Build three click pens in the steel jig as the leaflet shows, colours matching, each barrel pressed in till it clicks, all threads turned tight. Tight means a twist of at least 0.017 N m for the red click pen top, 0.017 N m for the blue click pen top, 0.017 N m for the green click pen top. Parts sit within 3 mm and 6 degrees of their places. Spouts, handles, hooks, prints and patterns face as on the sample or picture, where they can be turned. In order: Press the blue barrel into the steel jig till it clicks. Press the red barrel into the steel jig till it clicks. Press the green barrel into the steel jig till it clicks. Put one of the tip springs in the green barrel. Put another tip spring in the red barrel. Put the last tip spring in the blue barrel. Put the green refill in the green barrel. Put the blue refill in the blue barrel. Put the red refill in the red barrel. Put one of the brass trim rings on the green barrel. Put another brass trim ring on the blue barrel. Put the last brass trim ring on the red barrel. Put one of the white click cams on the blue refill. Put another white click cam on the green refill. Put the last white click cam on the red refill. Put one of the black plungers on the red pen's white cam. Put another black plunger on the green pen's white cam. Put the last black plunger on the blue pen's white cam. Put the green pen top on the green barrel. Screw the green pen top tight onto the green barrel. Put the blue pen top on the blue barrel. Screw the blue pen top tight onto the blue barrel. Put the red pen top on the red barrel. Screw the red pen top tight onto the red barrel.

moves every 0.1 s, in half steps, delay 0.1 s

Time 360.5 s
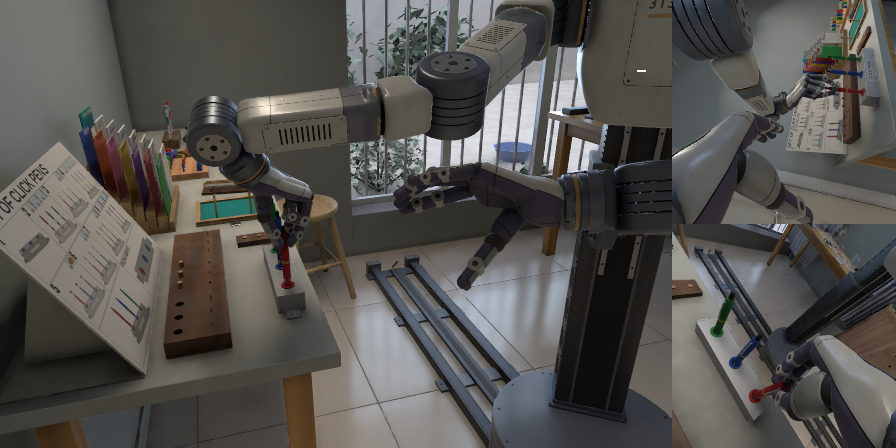C523 R475582433500600501574500568002t514537624i524556625m505553625r490543556l478542551e537526424 L526560381417552481547549427096t515512623i521394624m504394625r487393622l472396602e655551389

hold
hold
hold
hold
hold
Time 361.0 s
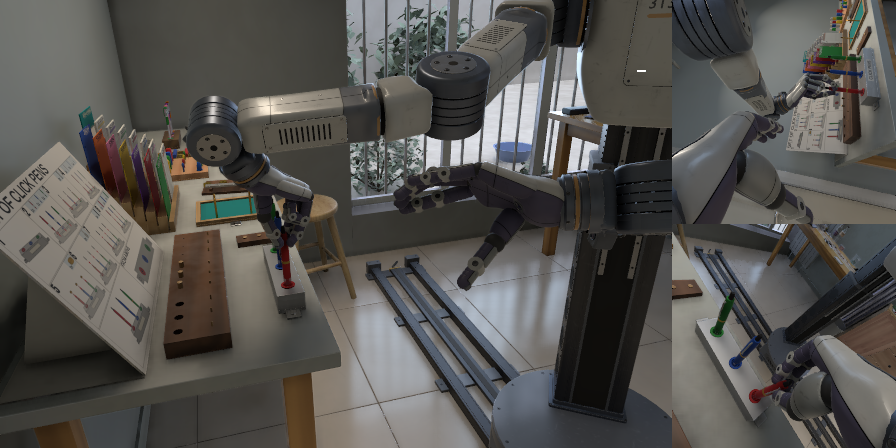C523 R475582433500600501574500568002t514537624i524556625m505553625r490543556l478542551e537526424 L526560381417552481547549427096t515512623i521394624m504394625r487393622l472396602e655551389

R500502500
R500500500e499490496
Re499490496
R500500500
hold
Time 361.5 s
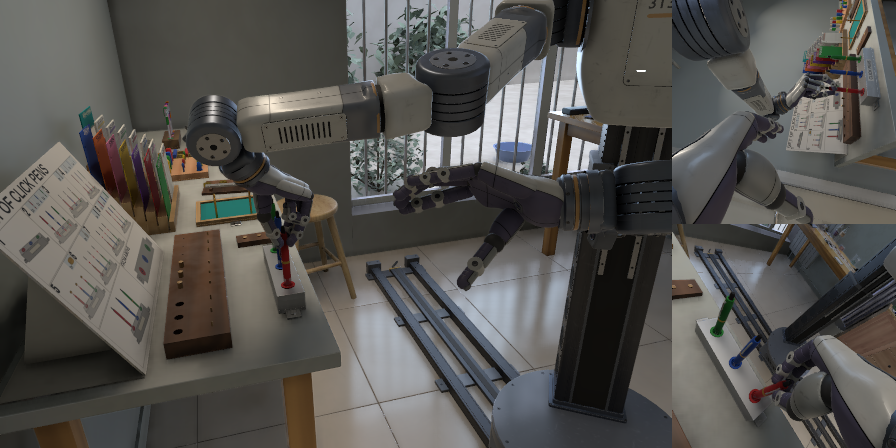C523 R475582433500600500574500568002t514537624i524556625m505553625r490543556l478542551e537525424 L526560381417552481547549427096t515512623i521394624m504394625r487393622l472396602e655551389

hold
hold
hold
hold
hold
